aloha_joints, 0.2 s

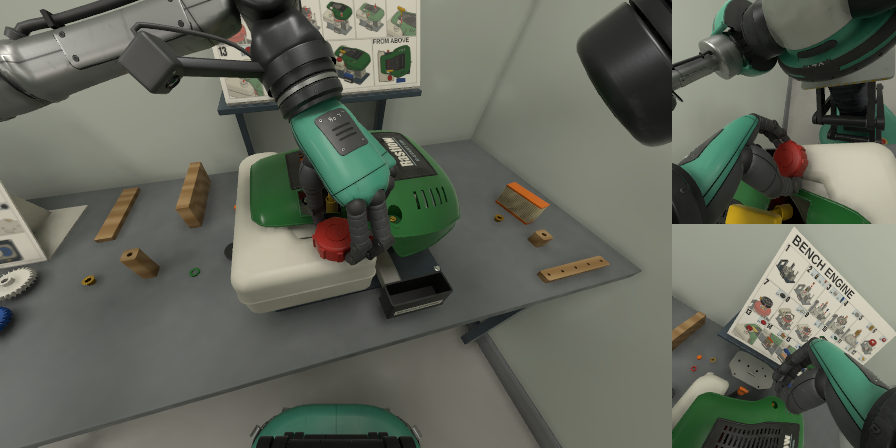R joints 122 4 -64 65 66 -98 46, 581 62 413, 1 1 -100, 98 19 2, 0, tips 15 37 121, 25 51 126, 5 50 125, -10 43 55, -22 42 50. L joints 111 34 -80 108 133 -83 -60, 349 -5 239, 0 0 -100, 73 68 1, 51, tips 15 -9 125, 24 -75 126, 6 -75 125, -10 -43 56, -22 -41 51. Torso joints 169. Base. Head 0 35. Camera 183 0 448, 66 0 -75, 0 -100 0
[1.944, 0.585, -1.393, 1.880, 2.325, -1.452, -1.039, 0.54, 0.015, -0.009, 0.125, 0.024, -0.075, 0.126, 0.006, -0.075, 0.125, -0.010, -0.043, 0.056, -0.022, -0.041, 0.051, 2.128, 0.076, -1.109, 1.137, 1.158, -1.709, 0.798, 0.00, 0.015, 0.037, 0.121, 0.025, 0.051, 0.126, 0.005, 0.050, 0.125, -0.010, 0.043, 0.055, -0.022, 0.042, 0.050, 0.169, 0.000, 0.000, 0.000, 0.001, 0.620]

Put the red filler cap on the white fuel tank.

[1.947, 0.605, -1.395, 1.899, 2.315, -1.423, -0.995, 0.64, 0.015, -0.004, 0.125, 0.024, -0.084, 0.126, 0.006, -0.084, 0.125, -0.010, -0.042, 0.058, -0.022, -0.040, 0.052, 2.129, 0.075, -1.109, 1.136, 1.158, -1.709, 0.798, 0.00, 0.016, 0.042, 0.120, 0.024, 0.047, 0.125, 0.005, 0.047, 0.123, -0.010, 0.042, 0.059, -0.021, 0.040, 0.053, 0.169, 0.000, 0.000, 0.000, 0.002, 0.619]
